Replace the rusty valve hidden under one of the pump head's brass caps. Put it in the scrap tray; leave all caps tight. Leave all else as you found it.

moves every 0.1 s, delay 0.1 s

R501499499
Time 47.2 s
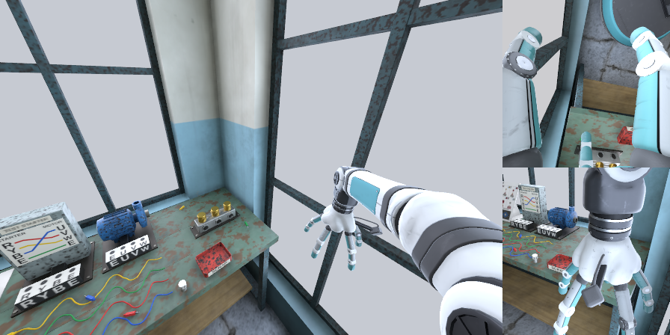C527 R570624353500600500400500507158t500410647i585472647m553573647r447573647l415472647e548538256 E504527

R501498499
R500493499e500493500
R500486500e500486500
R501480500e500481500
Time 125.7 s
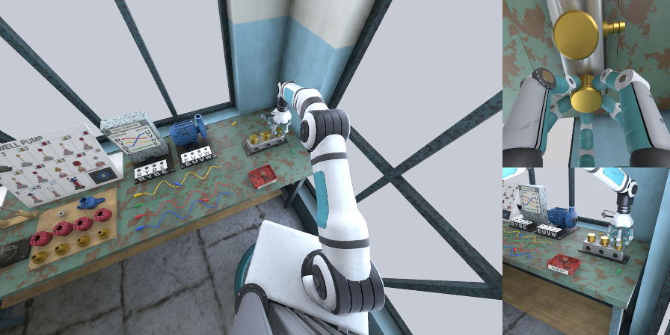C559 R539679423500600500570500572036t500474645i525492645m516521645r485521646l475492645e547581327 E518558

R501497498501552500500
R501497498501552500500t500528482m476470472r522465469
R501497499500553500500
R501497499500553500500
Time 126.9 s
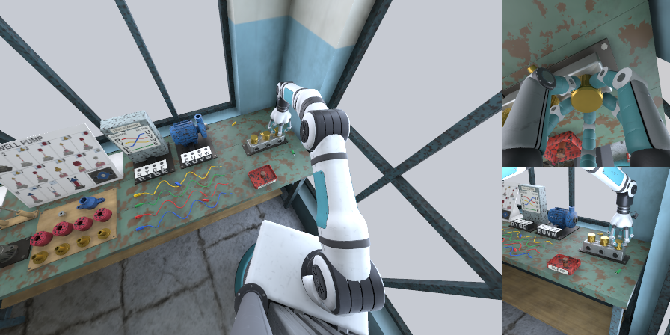C559 R539679423500600500553500415036t500474645i524488645m520518645r490523645l475496645e547581327 E518558

Rm468475472r515461470l540500472
Rt500522488i471513481m476477480r515469478l532504480
R501497499500501500500t500508497i489506495m490493495r504488495l512500495
Rt500499500i499500500m500499500r500500501l500501500
R501497499500500500500i500500499m500501500r499500500l499500500
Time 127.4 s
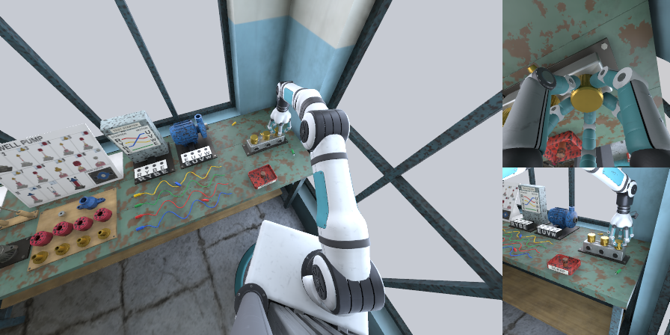C559 R539679423500600500554500416037t500473646i525488646m520519646r489524646l475496645e547581327 E518558

Rt500500499i500500499r500500499
Rt500500499i500500499m500500499r500500499l501499499
R501497498500500500500t500498499i502500500m501502499r499501499l499499499
R501491498t500494500i506500501m502506500r495504500l495496500
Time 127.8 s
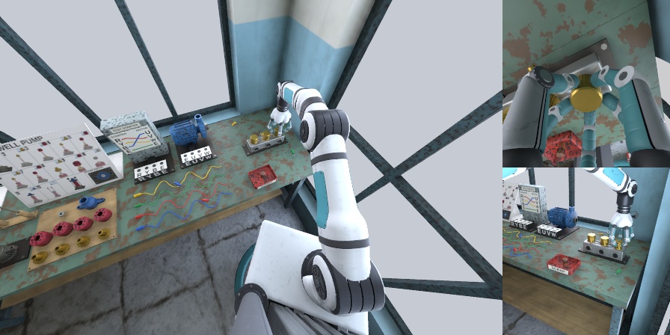C559 R539679423500600500554500416041t500471646i526487645m521520646r488526646l472496646e547581327 E518558

R501484499t500496501i504501501m499504501r495501500l497496500
R500476499t500495501i506500501m500506501r494503501l495495501
R500470498t500493501i507500501m502507501r493504501l494495501
R501469496t500490500i510499500m504509500r492507500l491495500
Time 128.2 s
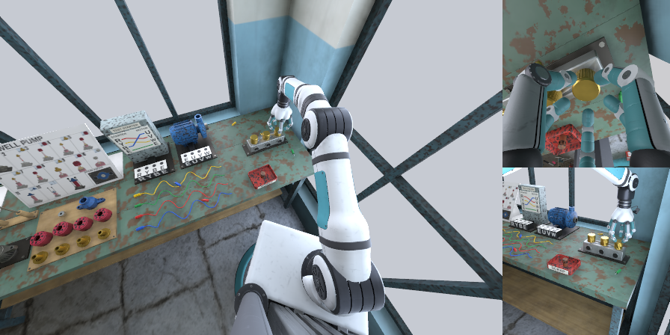C559 R539671423500600500554500416051t500466646i531488646m521526646r482528646l468491646e547578326 E518558

R501472492t500489500i511498500m506510500r492508500l489496500
R502474484t500489500i512497500m506511500r492509500l488496500
R502474475i509497500m505508500r494507500
R503473464
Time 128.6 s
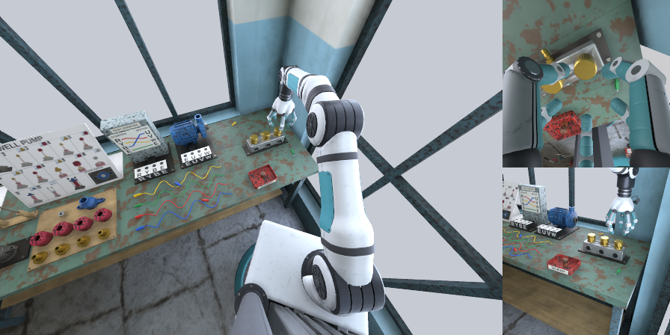C559 R539660418500600500554500416077t500453646i544486647m527537646r473537647l456486646e547570322 E518558

R504473456t500498500
R504475457l499499500
R504480463
R503486474m500501500
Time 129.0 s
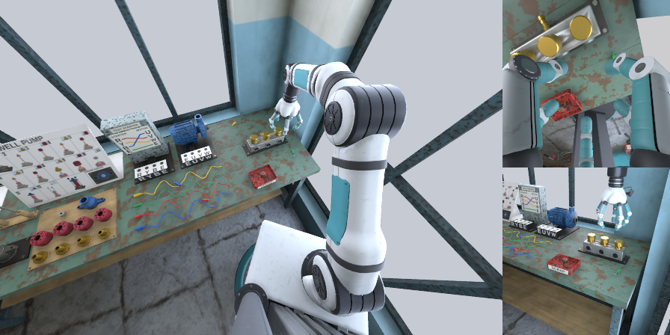C559 R541649402500600500554500416084t500450646i547484647m529540646r471540647l453485646e548552308 E518558

R502490483
R501494491
hold
hold
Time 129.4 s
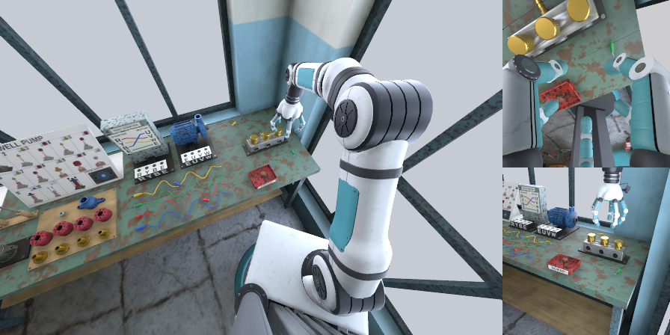C559 R541646396500600500554500416084t500450646i548484647m529541646r471541647l452484646e549546301 E518558

hold
hold
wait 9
R501499498
hold
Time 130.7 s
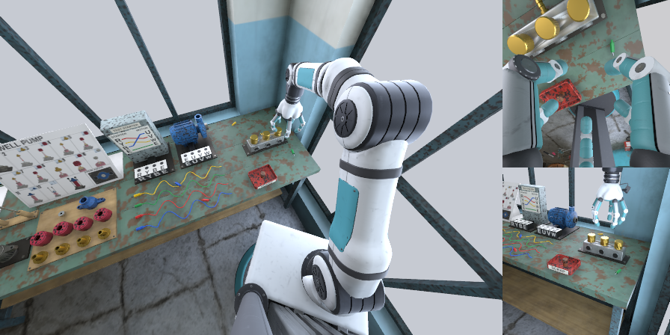C559 R541646396500600500554500416084t500450646i548484647m529541646r471541647l452484646e549546301 E518558

done
